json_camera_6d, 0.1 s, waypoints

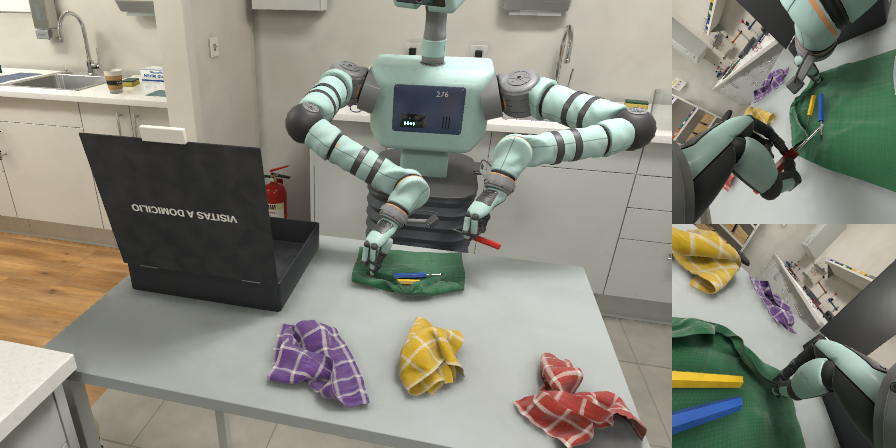R 81 104 1117, -15 94 29, -69 11 -72, 0, tips 11 34 105, 14 43 105, 5 36 57. L 300 34 1112, -1 90 43, 69 -30 66, 3, tips 16 -27 90, 16 -48 92, 5 -38 54. Base. Camera 598, 1 -90 -43
{"right": {"position": [0.081, 0.104, 1.117], "rotation": [0.711, 0.308, -0.632, -0.687, 0.115, -0.717], "gripper": 0.000, "thumb": [0.011, 0.034, 0.105], "index": [0.014, 0.043, 0.105], "middle": [0.005, 0.036, 0.057]}, "left": {"position": [0.300, 0.034, 1.112], "rotation": [-0.723, -0.305, 0.620, 0.691, -0.305, 0.656], "gripper": 0.003, "thumb": [0.016, -0.027, 0.090], "index": [0.016, -0.048, 0.092], "middle": [0.005, -0.038, 0.054]}, "base": [0.000, 0.000, 0.000]}

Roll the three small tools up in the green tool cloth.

{"right": {"position": [0.079, 0.098, 1.113], "rotation": [0.735, 0.283, -0.616, -0.669, 0.155, -0.727], "gripper": 0.000, "thumb": [0.014, 0.051, 0.099], "index": [0.017, 0.027, 0.099], "middle": [0.005, 0.036, 0.054]}, "left": {"position": [0.301, 0.034, 1.113], "rotation": [-0.726, -0.302, 0.618, 0.688, -0.307, 0.658], "gripper": 0.000, "thumb": [0.015, -0.031, 0.089], "index": [0.017, -0.043, 0.090], "middle": [0.005, -0.038, 0.054]}, "base": [0.000, 0.000, 0.000]}
